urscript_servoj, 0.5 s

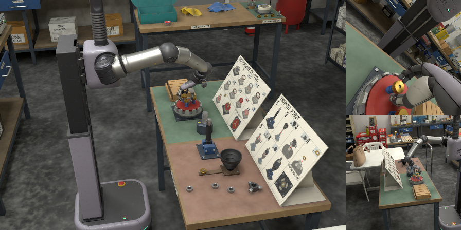R joints 107 2 32 65 -12 -80 -140, 457 -8 97, -1 -1 -100, -97 26 1, 35, tips 12 15 104, 20 63 105, 6 63 105, -8 34 55. Torso joints 798. Base. Camera 97 -1825 1123, 13 85 -52, 99 -17 -2
servoj([1.8722, 0.0266, 0.5664, 1.1337, -0.2085, -1.3982, -2.4454])
rq_move(143)
set_thumb([0.012, 0.015, 0.104])
set_index([0.020, 0.063, 0.105])
set_middle([0.006, 0.063, 0.105])
set_ring([-0.008, 0.034, 0.055])
set_torso([0.798])
set_base([0.000, 0.000, 0.0000])

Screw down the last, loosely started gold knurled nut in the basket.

rq_move(192)
set_thumb([0.012, 0.023, 0.104])
set_index([0.020, 0.055, 0.105])
set_middle([0.006, 0.054, 0.105])
